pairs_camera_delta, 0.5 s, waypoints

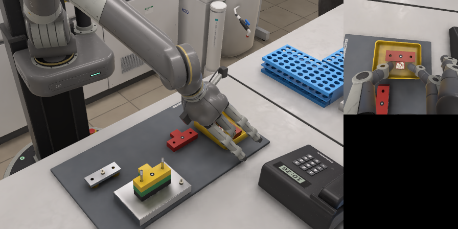R 124 32 1090, 40 48 78, 65 45 -61, 35, tips 0 -31 176, 30 107 170, 0 28 178, -30 107 170. Base. Camera 769, 2 -76 -65

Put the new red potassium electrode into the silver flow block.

position x=-9 y=-19 z=-18 rotation rx=-0.9 ry=-1.2 rz=+1.4 grip=+30 thumb thumb_x=+0 thumb_y=-15 thumb_z=+0 index index_x=+0 index_y=+17 index_z=-13 middle middle_x=+0 middle_y=+15 middle_z=+0 ring ring_x=+0 ring_y=+16 ring_z=-12 | base forward=+0 left=+0 turn_left=+0.0
